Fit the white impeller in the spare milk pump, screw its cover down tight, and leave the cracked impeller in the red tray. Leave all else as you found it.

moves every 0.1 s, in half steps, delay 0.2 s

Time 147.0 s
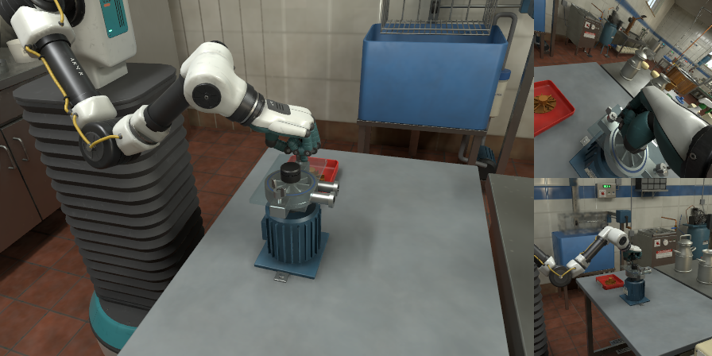C532 R508587410522597512597477503000t521544580i516553626m506544575r490540566l478539560e412585434

R488498530
R497496530i501495499
Ri501495498
Ri501496499
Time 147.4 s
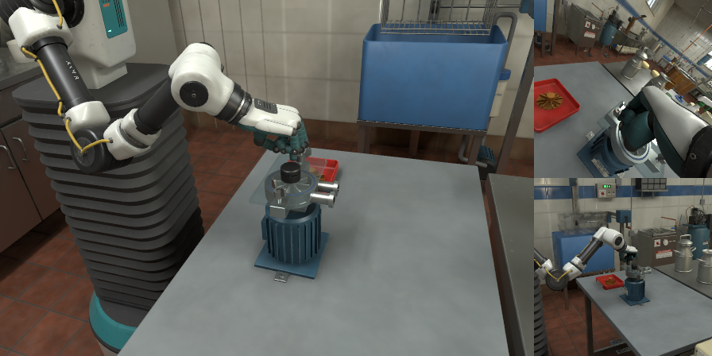C532 R503587413522597512597477503000t521544580i517552626m506544575r490540566l478539560e408588435

Ri500496499
Ri500497499
R499480503i500499500
R499448503i500501500
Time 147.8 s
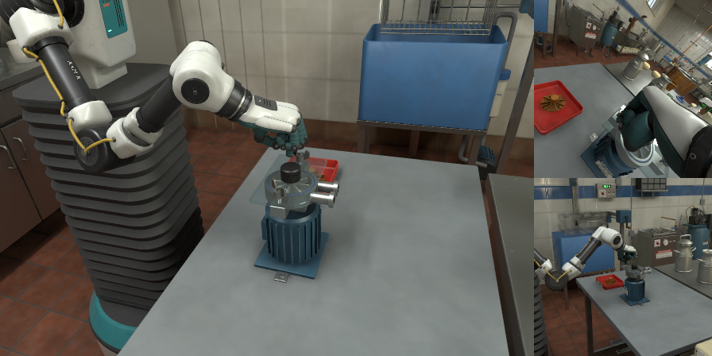C532 R504587415522597512597478503000t521544580i517546624m506544575r490540566l478539560e409588436

R495434489498500496500i500502501
R489446463497500493500i500503501
R483468437493500490500
R478482417493500490500
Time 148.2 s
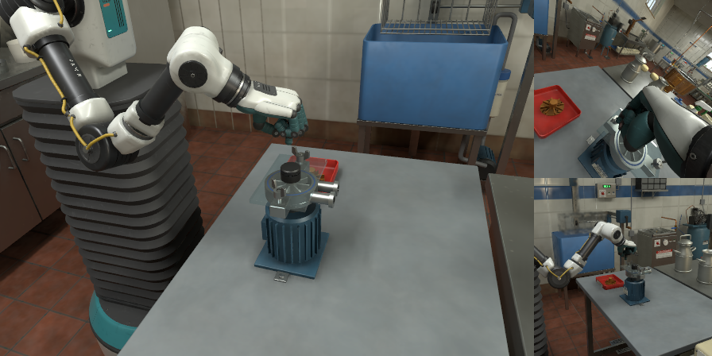C532 R503578413524597511597476503000t521544580i518547624m506544575r490540566l478539560e410584430

R477492409498500496500
R478498408504500505500
R484504425506500508500
R489510450504500509500
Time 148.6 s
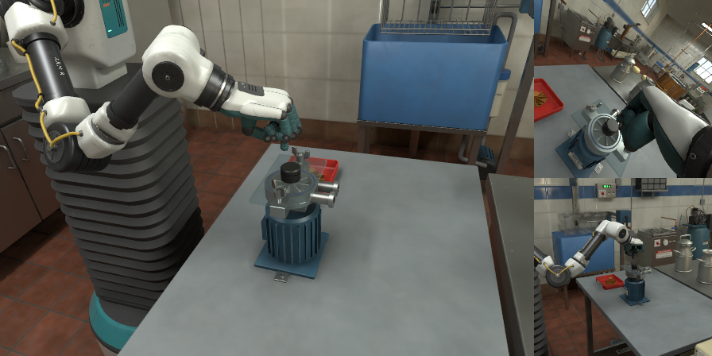C532 R500575397528596508596472504000t521544580i518548625m506544575r490540566l478539560e402578419

R494510474
R495504489
R496498497500500500500
hold
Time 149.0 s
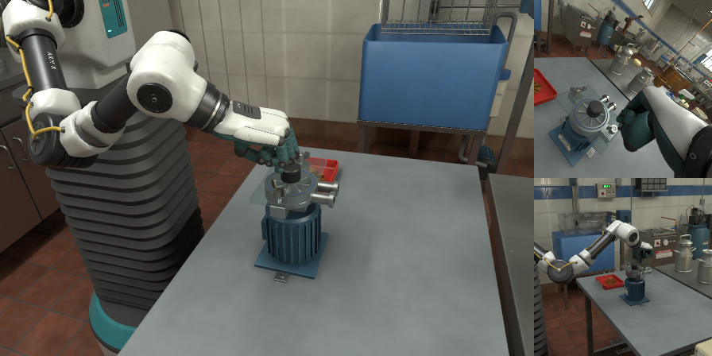C532 R497578384522597512597477503000t521544580i518548625m506544575r490540566l478539560e402572413

hold
hold
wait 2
R478510504
R460524504
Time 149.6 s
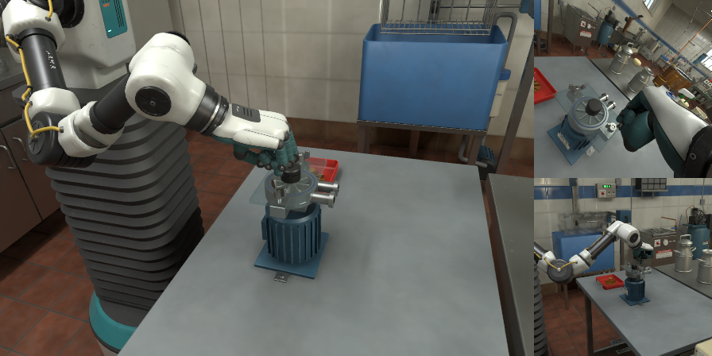C532 R497578383522597512597477503000t521544580i518548625m506544575r490540566l478539560e402572413

R468534502
R488534503
R505524515
R513506523
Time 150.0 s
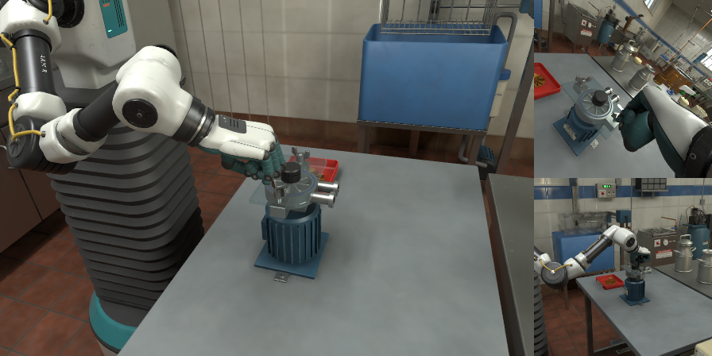C532 R491583383522597512597477503000t521544580i518548625m506544575r490540566l478539560e393573411

R519496522
R526496517i500499500
R528496509
R529496500
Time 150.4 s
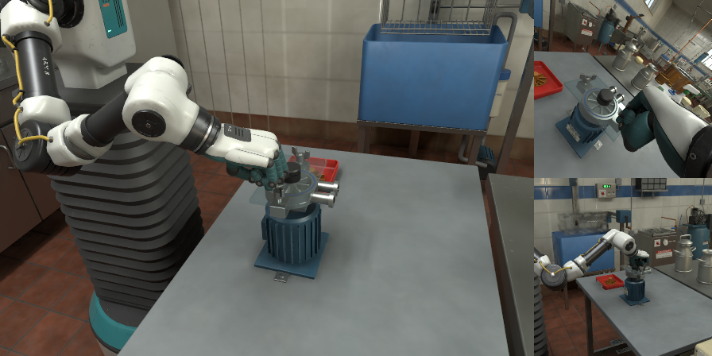C532 R494586386522597512597477503000t521544580i518546624m506544575r490540566l478539560e395576414

R525498488i499505502
R519498480i498506502
R510498475
R498498472i498505502
